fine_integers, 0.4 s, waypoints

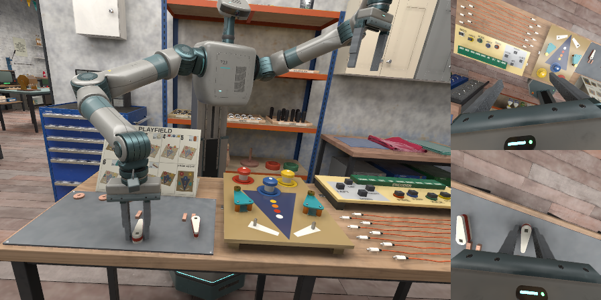R 561 -529 19, 0 0 -100, -30 -96 0, 38. L 632 229 533, 0 0 -100, 0 -100 0, 128. Base. Camera 1130 -598 452, -82 48 -30, 48 87 7
56073,-52901,1888,-31024,4704,79,3813,63157,22903,53300,-31398,-3,34,12800,0,0,0

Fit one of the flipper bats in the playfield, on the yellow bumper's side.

56051,-52906,1738,-31024,4704,68,13,63136,22976,53304,-31407,-6,15,12800,-14,-14,2
